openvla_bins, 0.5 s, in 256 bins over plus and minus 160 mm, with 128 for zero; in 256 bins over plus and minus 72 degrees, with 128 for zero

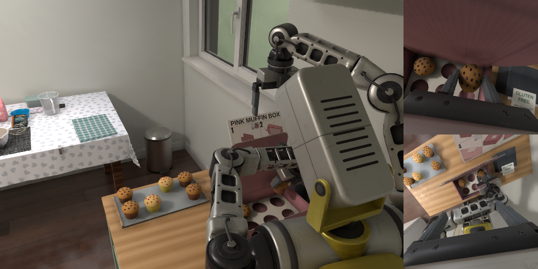R 213 -74 936, 0 88 48, 97 -11 21, 110. L 284 172 1150, -23 52 83, 91 -19 37, 50. Base. Camera 1711, 0 -88 -48

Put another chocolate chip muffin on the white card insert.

128 128 128 128 128 128 255 132 129 131 128 128 128 110 128 128 128
